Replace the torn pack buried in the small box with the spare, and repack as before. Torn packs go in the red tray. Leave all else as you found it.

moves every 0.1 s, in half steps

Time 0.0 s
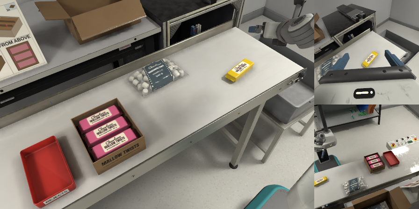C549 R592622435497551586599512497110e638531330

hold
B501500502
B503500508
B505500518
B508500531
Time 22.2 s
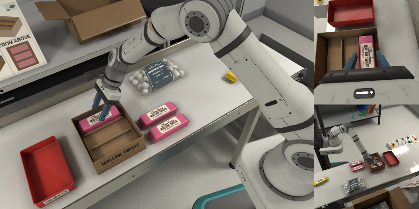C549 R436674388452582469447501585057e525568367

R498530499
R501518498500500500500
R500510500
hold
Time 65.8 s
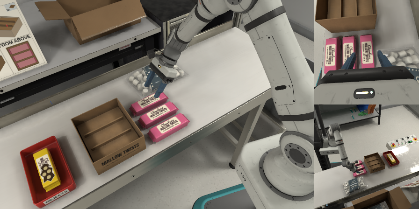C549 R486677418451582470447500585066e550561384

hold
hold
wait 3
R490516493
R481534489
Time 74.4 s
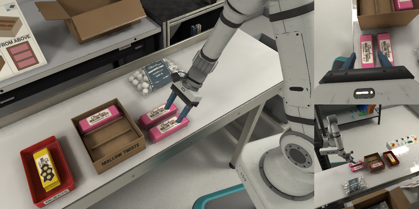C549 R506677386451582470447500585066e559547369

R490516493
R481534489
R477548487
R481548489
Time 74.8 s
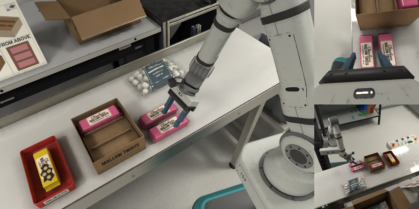C549 R504682385451582469447500585066e555550372

R490544493
R496534498
R499520502
R499510502
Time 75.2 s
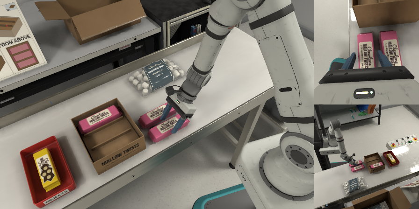C549 R502690384451582469447500585066e550555376

R500504500
hold
hold
R500498500500500500481
hold
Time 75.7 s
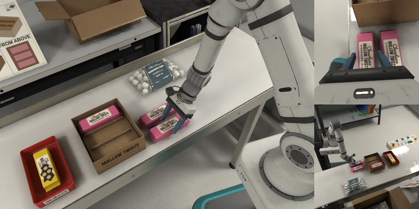C549 R502691384451582469447500585066e550555376

hold
hold
hold
hold
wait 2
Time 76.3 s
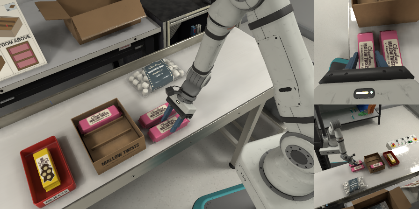C549 R502691384451582469447500585051e550555376

R500476500
R500450500
R497420497
R492404494
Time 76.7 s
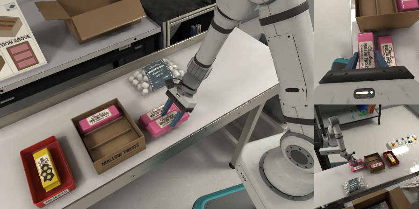C549 R501679383451582470447500585051e554549370

R474400486
R454408477
R428430465
R414452457
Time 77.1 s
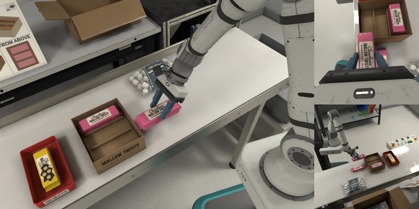C549 R490662378452582470447500585051e560541356

R403474452
R402488451
R400496450
R400500450
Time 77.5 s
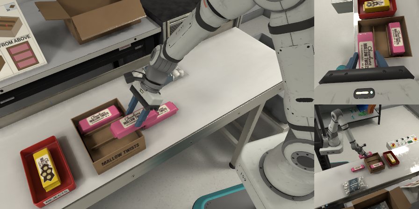C549 R470660367452582469447500585051e552542351

R403508452
R412518456
R440526468
R466530482
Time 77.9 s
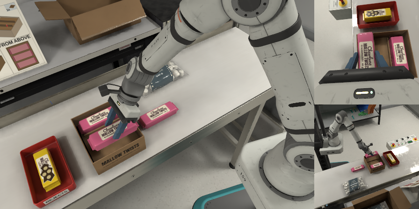C549 R455663359452582469447500585051e541547349

R487520494
hold
hold
R502500501
hold
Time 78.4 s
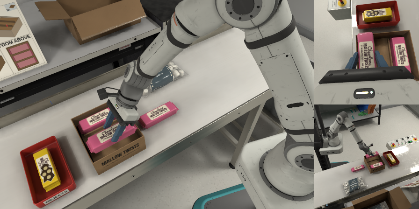C549 R454665359451582469447500585051e539549349

hold
hold
R499518502
R498540504
R498554504
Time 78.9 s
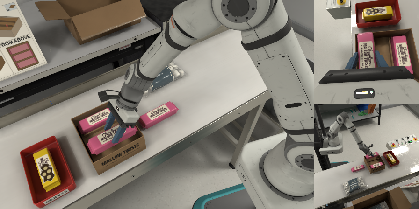C549 R454669359451582469447500585051e536551351

R499554502
R503546499
R503536499
R500520500
